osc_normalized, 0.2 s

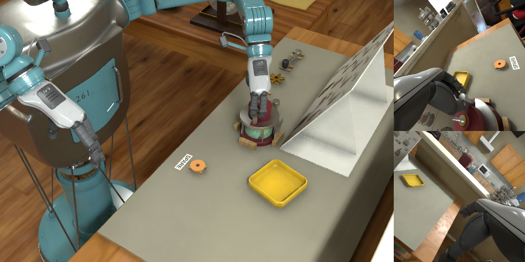R 433 -305 316, 0 0 -100, 100 0 0, 96, tips 15 -12 123, 21 106 124, 4 106 125. L 574 157 133, 0 1 -100, -64 77 1, 13, tips 14 -33 124, 24 -61 125, 6 -61 125. Base. Camera 993 -702 944, -42 60 -68, 83 55 -3

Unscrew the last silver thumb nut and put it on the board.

[0.000, 0.000, 0.000, 0.000, 0.000, 0.000, -1.00, 0.000, 0.000, 0.000, 0.000, 0.000, 0.000, 0.000, 0.000, 0.000, -0.003, -0.002, -0.005, -0.011, 0.000, 0.554, 1.00, 0.000, 0.000, 0.000, 0.000, 0.000, 0.000, 0.000, 0.000, 0.000, 0.000, 0.000, 0.000]
